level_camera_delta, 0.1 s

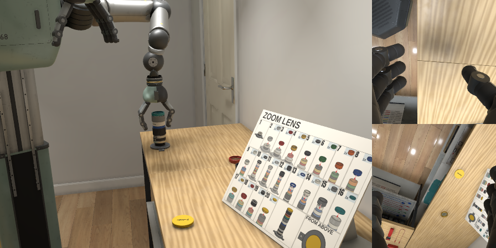R -256 14 1001, 0 100 0, 77 0 64, 126, tips 0 -75 145, 23 74 147, 0 74 147, -23 74 147. L -126 346 1412, -2 100 0, 99 2 17, 70, tips 0 45 145, 23 -43 146, 0 -43 147, -23 -43 146. Base. Camera 1363, -1 24 97, 100 5 0

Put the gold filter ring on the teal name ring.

R500500500 L503514443501468499501t500500500i500500500m500500500r500500500 B500500500
